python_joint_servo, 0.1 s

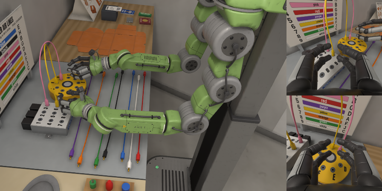R joints -13 -10 11 98 -10 -29 103, 628 -107 132, 96 8 -27, 14 -97 21, 14, tips 18 -15 146, 18 15 146, -18 16 147, -18 -15 147. L joints 9 -10 18 88 84 -62 31, 598 94 132, 74 -63 -24, -66 -75 -7, 15, tips 18 15 146, 18 -16 146, -18 -15 147, -18 15 146. Torso joints 789. Base. Camera 306 867 839, -2 -76 -64, -99 -5 9
right.servo_j([-0.222, -0.177, 0.188, 1.704, -0.179, -0.510, 1.797])
right.gripper.move(0.014)
right.move_thumb(0.018, -0.015, 0.146)
right.move_index(0.018, 0.015, 0.146)
right.move_middle(-0.018, 0.016, 0.147)
right.move_ring(-0.018, -0.015, 0.147)
left.servo_j([0.160, -0.180, 0.318, 1.534, 1.470, -1.080, 0.548])
left.gripper.move(0.015)
left.move_thumb(0.018, 0.015, 0.146)
left.move_index(0.018, -0.016, 0.146)
left.move_middle(-0.018, -0.015, 0.147)
left.move_ring(-0.018, 0.015, 0.146)
torso.move(0.789)
base.move(0.000, 0.000, 0.000)

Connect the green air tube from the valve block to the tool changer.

right.servo_j([-0.157, -0.255, 0.261, 1.776, 0.194, -0.675, 1.433])
right.gripper.move(0.015)
right.move_thumb(0.018, -0.016, 0.146)
right.move_middle(-0.018, 0.016, 0.146)
right.move_ring(-0.018, -0.015, 0.146)
left.servo_j([0.221, -0.172, 0.367, 1.543, 1.467, -1.322, 0.635])
left.gripper.move(0.014)
left.move_index(0.018, -0.015, 0.146)
left.move_middle(-0.018, -0.016, 0.147)
left.move_ring(-0.018, 0.015, 0.147)
